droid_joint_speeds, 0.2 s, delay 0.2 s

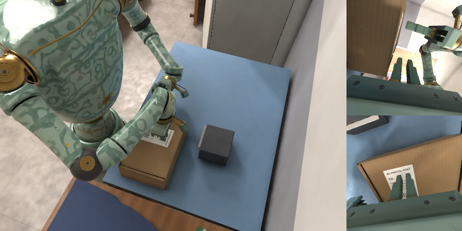R joints 69 12 -82 98 103 -118 111, 400 2 113, 0 -1 -100, 21 -98 1, 9. L joints -10 33 -20 110 138 -61 7, 303 80 117, 19 -98 2, 5 3 100, 12. Torso joints 349. Base. Camera 726 -453 1063, -30 48 -83, 84 54 0

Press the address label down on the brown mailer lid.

[0.21, 0.26, 0.03, 0.27, 0.29, -0.07, 0.06, 0.91, -0.16, 0.18, 0.21, 0.04, 0.27, -0.15, -0.04, 0.89, 0.000, 0.000, 0.000, 0.00]
